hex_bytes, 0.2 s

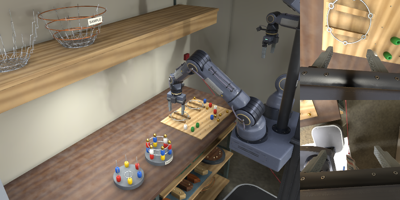R 722 615 1657, 0 100 0, 73 0 69, 110. L 127 897 1465, 0 100 -1, 83 -1 -55, 78. Base. Camera 993, -2 48 87, 100 4 0

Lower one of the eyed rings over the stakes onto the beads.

8028058028008008000009B27BF8AB80D8079004B4800800800
